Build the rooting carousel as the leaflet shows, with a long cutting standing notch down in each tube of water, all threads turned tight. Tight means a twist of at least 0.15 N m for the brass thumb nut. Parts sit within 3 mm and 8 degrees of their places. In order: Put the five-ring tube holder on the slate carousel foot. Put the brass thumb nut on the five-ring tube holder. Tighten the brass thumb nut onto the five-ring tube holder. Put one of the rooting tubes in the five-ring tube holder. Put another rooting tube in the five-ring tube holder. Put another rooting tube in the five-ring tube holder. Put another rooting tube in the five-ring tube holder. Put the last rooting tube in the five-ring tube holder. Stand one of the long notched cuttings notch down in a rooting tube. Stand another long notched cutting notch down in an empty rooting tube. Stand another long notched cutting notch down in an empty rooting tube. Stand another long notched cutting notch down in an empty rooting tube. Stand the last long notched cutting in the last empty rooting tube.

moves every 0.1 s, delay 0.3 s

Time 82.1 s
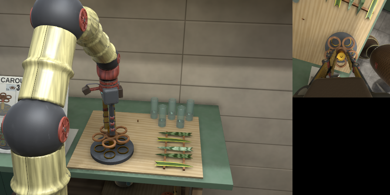C530 R469672497500600500538500407036e457547410

R500498499501442500500
R499498498500442501500
R499498499500441501500
R500498499500441500500
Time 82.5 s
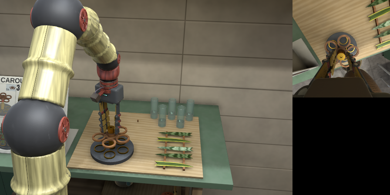C530 R469672497500600500594500465036e457547410

R500498499501442500500
R499498498500442501500
R500498498500442501500
R500498499500442500500
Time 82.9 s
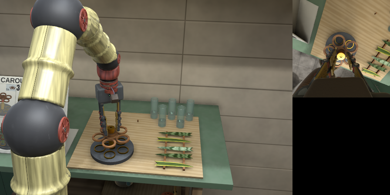C530 R469672497500600500589500546036e457547409

R500498499501442500500
R499498499501441501500
R499498499500441501500
R500499499500442500500
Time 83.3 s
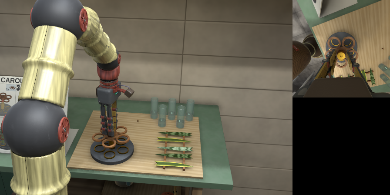C530 R469672497500600500527500596036e457547409

R500499499500442500500
R499498499500442501500
R499498499501445501500
R500498499501465500500
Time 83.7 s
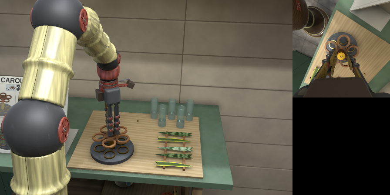C530 R469672497500600500447500585036e457547410

R500498498500486500500
hold
R500499499500500500485
R500499499
